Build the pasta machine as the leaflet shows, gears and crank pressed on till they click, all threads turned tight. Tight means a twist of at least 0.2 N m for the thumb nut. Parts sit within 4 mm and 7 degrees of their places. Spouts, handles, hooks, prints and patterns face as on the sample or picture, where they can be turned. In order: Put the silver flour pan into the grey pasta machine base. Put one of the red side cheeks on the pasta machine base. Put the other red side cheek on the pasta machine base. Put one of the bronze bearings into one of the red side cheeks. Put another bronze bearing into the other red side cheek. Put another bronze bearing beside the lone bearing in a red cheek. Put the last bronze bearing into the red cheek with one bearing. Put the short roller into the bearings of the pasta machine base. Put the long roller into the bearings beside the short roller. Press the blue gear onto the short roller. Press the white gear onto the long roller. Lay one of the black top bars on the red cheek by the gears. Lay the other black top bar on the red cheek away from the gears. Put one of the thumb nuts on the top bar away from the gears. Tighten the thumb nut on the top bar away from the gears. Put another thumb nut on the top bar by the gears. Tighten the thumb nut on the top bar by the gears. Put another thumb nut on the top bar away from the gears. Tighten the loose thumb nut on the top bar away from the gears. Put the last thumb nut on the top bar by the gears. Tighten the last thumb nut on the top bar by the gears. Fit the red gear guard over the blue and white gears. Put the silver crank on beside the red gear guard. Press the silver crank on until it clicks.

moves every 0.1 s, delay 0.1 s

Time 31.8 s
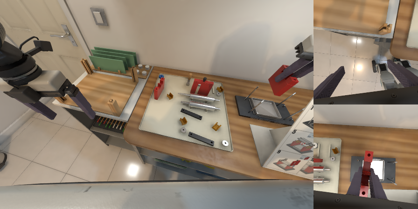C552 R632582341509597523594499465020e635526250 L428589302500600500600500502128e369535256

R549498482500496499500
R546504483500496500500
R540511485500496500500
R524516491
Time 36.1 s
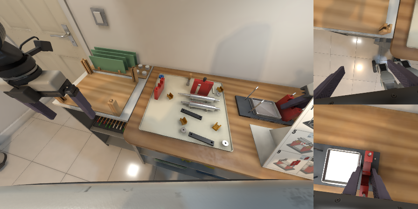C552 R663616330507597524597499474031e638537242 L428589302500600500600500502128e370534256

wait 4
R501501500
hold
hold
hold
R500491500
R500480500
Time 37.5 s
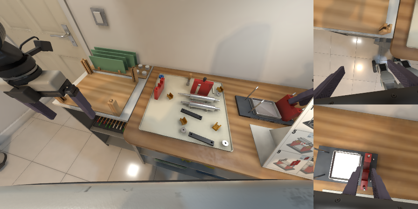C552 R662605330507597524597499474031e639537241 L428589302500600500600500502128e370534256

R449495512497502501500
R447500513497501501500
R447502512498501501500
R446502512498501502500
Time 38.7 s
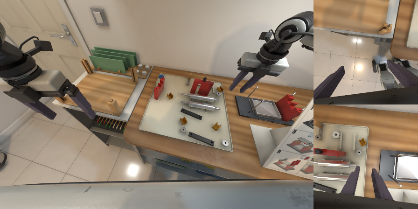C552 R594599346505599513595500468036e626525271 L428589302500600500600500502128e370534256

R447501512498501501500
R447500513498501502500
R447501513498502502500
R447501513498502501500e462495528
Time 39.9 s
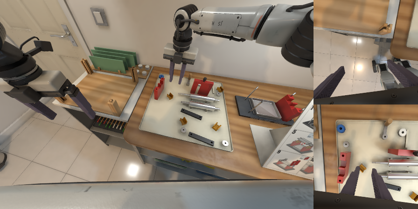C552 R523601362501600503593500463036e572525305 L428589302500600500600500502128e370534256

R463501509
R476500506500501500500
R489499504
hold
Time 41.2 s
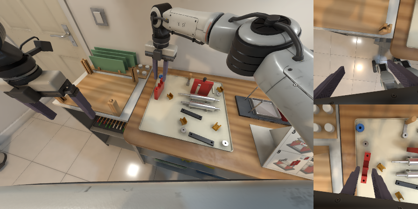C552 R506601366500600500592500461036e550531305 L428589302500600500600500502128e370535256

R500513499
R500524499
R500531500
R500530500
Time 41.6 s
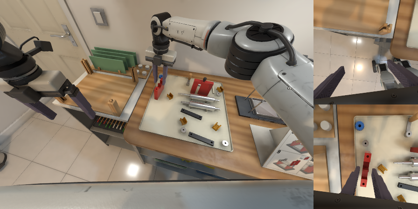C552 R506609366500600500592500461036e550533305 L428589302500600500600500502128e370535256

R500524500
R500518500
R500512500
R500505500
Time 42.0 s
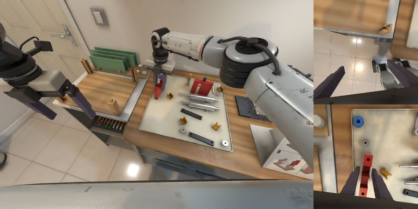C552 R506619366500600500592500461036e549539305 L428589302500600500600500502128e370535256

hold
R500500500
hold
R500500501500500501464
hold
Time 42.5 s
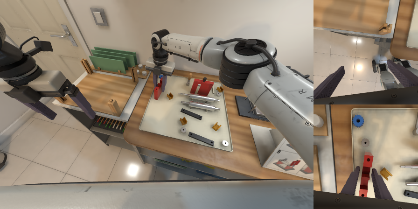C552 R506619366500600500592500461036e549540305 L428589302500600500600500502128e370535256

R500500500500500500500
hold
hold
hold
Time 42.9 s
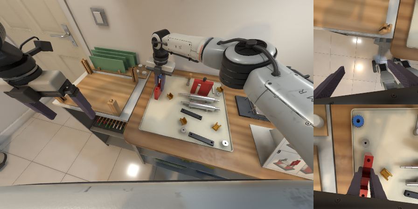C552 R506619366500600500592500461020e549540305 L428589302500600500600500502128e370535256

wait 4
R499500499
hold
hold
hold
R500492500
R500482500
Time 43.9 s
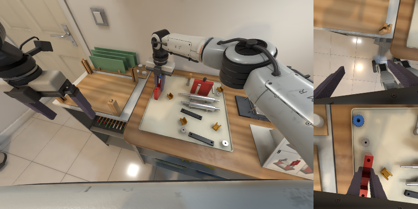C552 R506619365500600500592500461020e549540305 L428589302500600500600500502128e370534256

R502466500
R506454498
R514450497500499500500
R523453495
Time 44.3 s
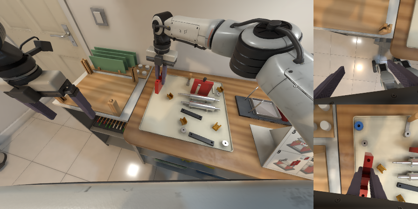C552 R507606365500600500592500461020e553533306 L428589302500600500600500502128e370534256

R533462493500499500500
R542471491e544477494
R548482489499498500500e547483491
R551490488
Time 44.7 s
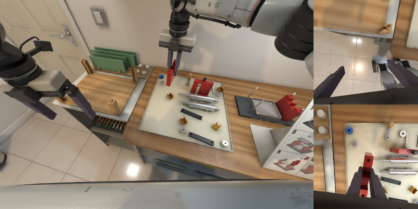C552 R523588362500600501593500463020e569521304 L428589302500600500600500502128e370534256

R552494488499498500500
R552495489
R552496489499498499500
R552497488
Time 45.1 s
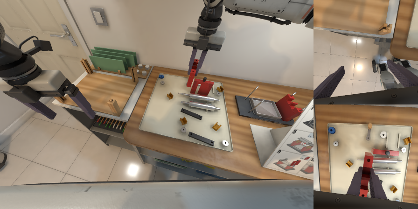C552 R543586357500600501594501465020e590518298 L428589302500600500600500502128e369534256

R551496489500499499500
R552495489500498500500
R552496489
R552496489500498500500e528500477
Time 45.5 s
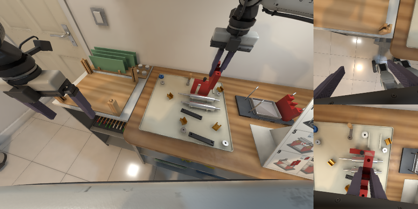C552 R569584352500600500595500468020e607518289 L428589302500600500600500502128e370534256

R551496489500498499500
R551496488
R552496489499498499500
R552496489
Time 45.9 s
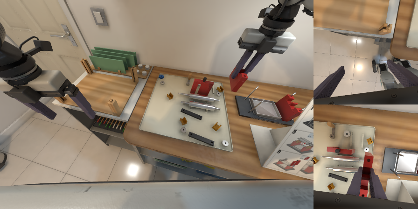C552 R592583347501600500596499470020e619520278 L428589302500600500600500502128e370534256

R552495489500499499500
R551496489500498500500
R547503490500498500500
R540511491
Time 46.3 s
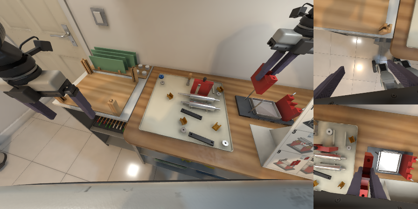C552 R612582343501600500596499473020e626523269 L428589302500600500600500502128e369534256

R525516495500499499500
R510516498e502501497
R501510499e501500498
hold
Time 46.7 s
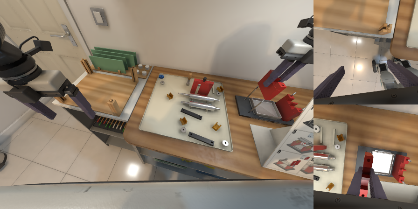C552 R624589340501600499597499475020e629525265 L428589302500600500600500502128e369534256

hold
hold
R500503500
R500508500
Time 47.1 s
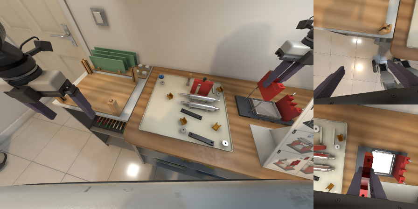C552 R624589340501600500597499475020e629526265 L428589302500600500600500502128e369535256

R500510500
R500510500
R500509500
R500507500
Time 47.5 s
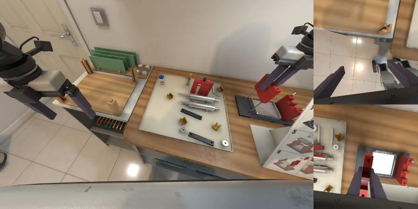C552 R624594340501600500597499474020e629527265 L428589302500600500600500502128e370534256

R500505500
R500506500
hold
hold
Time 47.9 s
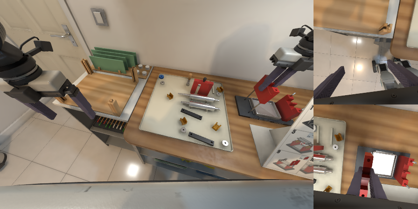C552 R624595340501600499597499475020e630528266 L428589302500600500600500502128e370535256

R500502500
R500498499
R500492499
R500487500
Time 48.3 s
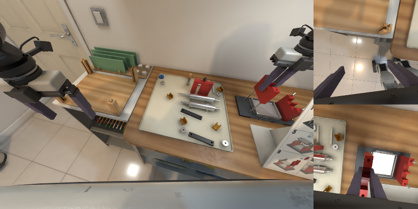C552 R624595340501600499597499475020e629528265 L428589302500600500600500502128e369535256

R500486500
R499489500
R499493501
hold
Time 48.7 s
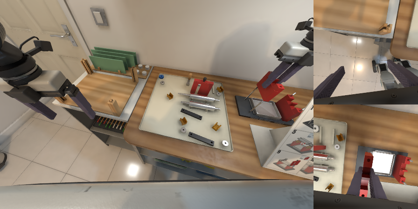C552 R624590340501600500597499475020e629527265 L428589302500600500600500502128e369534256

R500499500
hold
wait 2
R500503500
R500507499
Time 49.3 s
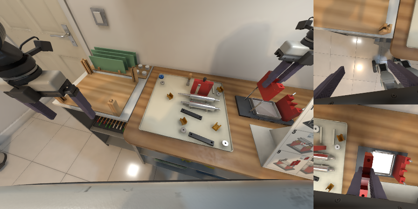C552 R624590340501600500597499475020e629526265 L428589302500600500600500502128e370534256

R500509499
R500510500
R500509500
R500507500
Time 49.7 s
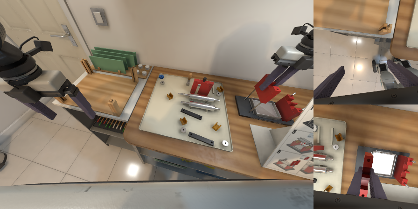C552 R624594340501600499597499474020e629528265 L428589302500600500600500502128e370534256

R500504500501500500500
R500506500
hold
hold
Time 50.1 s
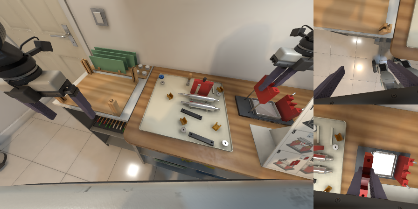C552 R624595340501600500597499475020e630528266 L428589302500600500600500502128e370535256

R500502500
R500498500
R500492500
R500487500
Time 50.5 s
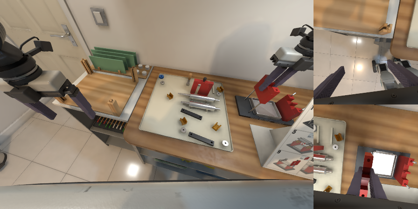C552 R624594340501600500597499474020e629528265 L428589301500600500600500502128e369534256

R500487500
R499490500
R499494500
R500497500
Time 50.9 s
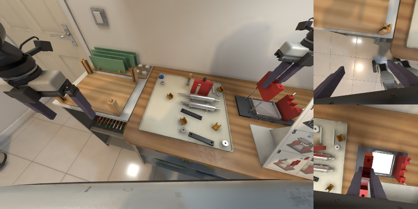C552 R624590340501600500597499474020e629527265 L428589302500600500600500502128e369534256

hold
hold
R500503500
R501507500
R501510499
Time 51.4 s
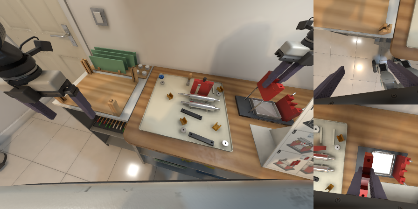C552 R624590340501600500597499475020e629527265 L428589302500600500600500502128e370535256

R500510499
R500509500e499498502
R500507500
R500504500
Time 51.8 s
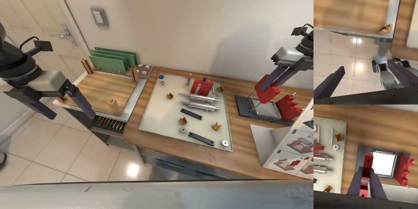C552 R624595340501600500597499474020e630527265 L428589302500600500600500502128e369534256

R500506500
hold
hold
R501502499
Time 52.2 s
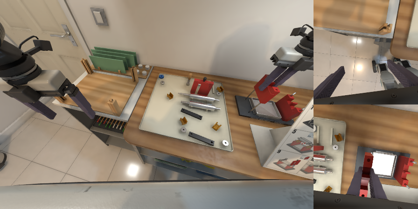C552 R624594340501600500597499475020e630527266 L428588302500600500600500502128e370534256

R500498499
R500492499
R500487500
R500486500
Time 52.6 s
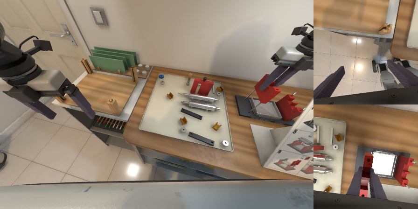C552 R624594340501600500597499474020e630527265 L428588302500600500600500502128e370534256

R500489500
hold
hold
hold
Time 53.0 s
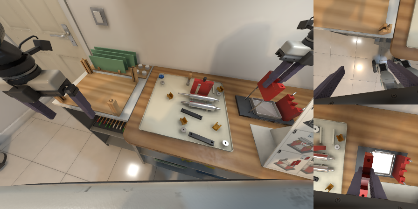C552 R624589340501600500597499474020e629526265 L428588302500600500600500502128e370534256

R499502501
R498506501
R499509500
R500510500
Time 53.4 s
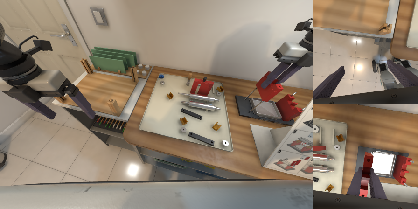C552 R624591340501600500597499474020e629526265 L428588302500600500600500502128e370534256

R500509500
R500506500
R500504500
R500505500
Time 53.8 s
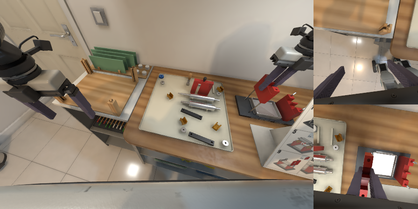C552 R624594340501600500597499474020e629527265 L428588302500600500600500502128e370534256

hold
hold
R500502500
R500498500
R500492500
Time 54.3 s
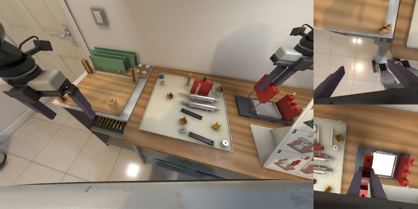C552 R624594340501600500597499474020e629527265 L428588302500600500600500502128e370534256

R500487500
R499486500
R500489500
hold
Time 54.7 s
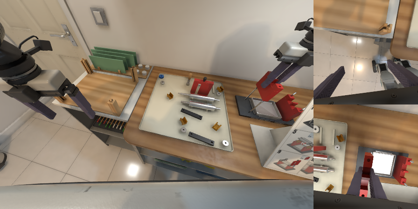C552 R624590340501600500597499475020e629526265 L428588302500600500600500502128e370534256

R500498500
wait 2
R500503500
R501507500
R501510499
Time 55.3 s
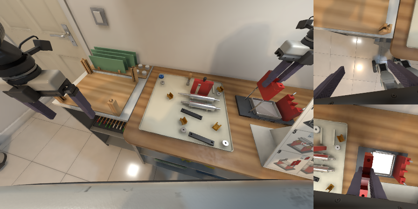C552 R624590340501600500597499475020e629526265 L428588302500600500600500502128e370534256

R500510499
R500509500
R500507500
R500505500
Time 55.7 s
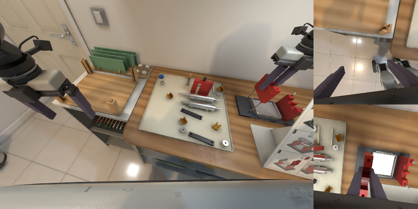C552 R624594340501600500597499474020e629528265 L428588302500600500600500502128e369534256

R500506500
hold
hold
R500502500500500500500
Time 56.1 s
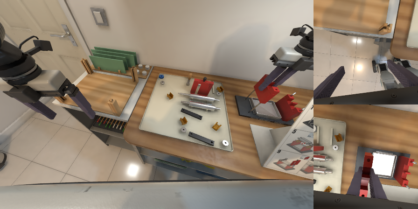C552 R624594341501600501597499475020e630528266 L428589302500600500600500502128e370534256

R500498500
R500492500
R500487500
R499486500
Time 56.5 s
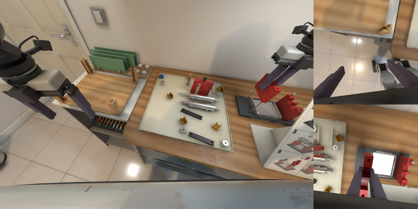C552 R624592340501600500597499474020e629527265 L428588302500600500600500502128e369534256

R499489500
R500494500
hold
R500499500
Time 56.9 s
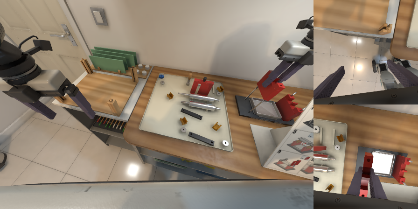C552 R624589340501600501597499475020e629526265 L428588302500600500600500502128e370534256

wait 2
R500503499
R500507498
R500509499
R500509500
